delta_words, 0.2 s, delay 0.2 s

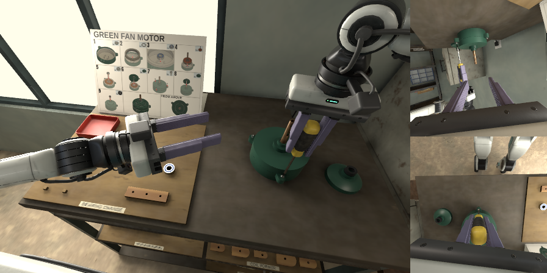R 215 351 273, 1 100 0, -95 1 31, 29. L 8 308 295, 93 6 35, -35 0 94, 60. Base. Head 12 49. Camera 533, 0 75 66, 100 0 0

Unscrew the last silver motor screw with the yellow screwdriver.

R right 0 cw 55 close 29 L right 0 B500500500
